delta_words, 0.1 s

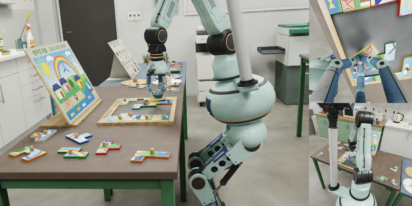R -2 330 1399, -1 100 1, -68 -1 73, 6, tips 0 -11 146, 9 5 146, -10 6 146. Base. Camera 402, -1 26 97, 100 6 0

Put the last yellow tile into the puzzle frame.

R right 14 down 1 near 58 tipnear 1 cw 15 close 6t500515491i482490488m520487486 B500500500
